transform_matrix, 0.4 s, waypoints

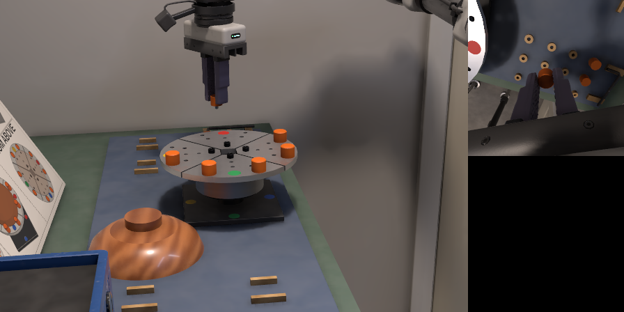R 691 -185 131, 0 0 -100, 66 -75 0, 18. Camera 589 959 446, 6 -94 -35, -100 -6 -3
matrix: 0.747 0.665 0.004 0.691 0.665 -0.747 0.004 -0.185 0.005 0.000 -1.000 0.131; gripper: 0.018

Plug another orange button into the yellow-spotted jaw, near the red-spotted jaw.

matrix: 0.747 0.665 0.004 0.727 0.665 -0.747 0.005 -0.080 0.007 -0.001 -1.000 0.139; gripper: 0.009
